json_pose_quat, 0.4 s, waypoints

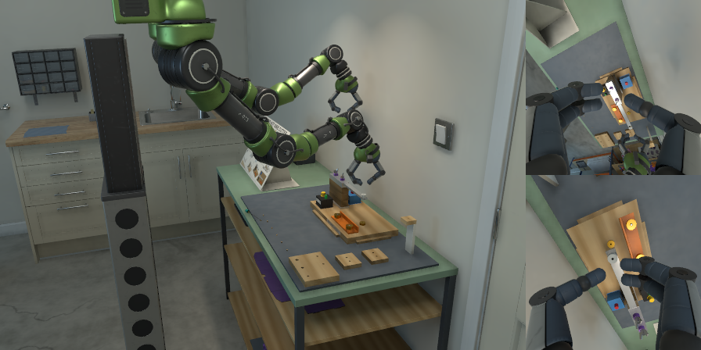R 692 16 192, -5 -2 -100, -96 27 5, 18, tips 0 -18 130, 12 17 131, -12 17 131. L 758 337 382, -4 8 -100, 87 -49 -8, 26, tips 0 22 129, 12 -21 131, -12 -21 131. Base. Camera -46 -1343 778, 24 91 -34, 96 -27 -3
{"right": {"position": [0.692, 0.016, 0.192], "rotation": [0.026, 0.605, -0.796, -0.010], "gripper": 0.018, "thumb": [0.000, -0.018, 0.130], "index": [0.012, 0.017, 0.131], "middle": [-0.012, 0.017, 0.131]}, "left": {"position": [0.758, 0.337, 0.382], "rotation": [0.046, -0.864, -0.501, -0.001], "gripper": 0.026, "thumb": [0.000, 0.022, 0.129], "index": [0.012, -0.021, 0.131], "middle": [-0.012, -0.021, 0.131]}, "base": [0.000, 0.000, 0.000]}

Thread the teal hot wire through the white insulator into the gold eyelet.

{"right": {"position": [0.568, 0.095, 0.137], "rotation": [0.015, 0.676, -0.737, -0.007], "gripper": 0.017}, "left": {"position": [0.758, 0.338, 0.381], "gripper": 0.027, "index": [0.012, -0.022, 0.131], "middle": [-0.012, -0.022, 0.130]}}
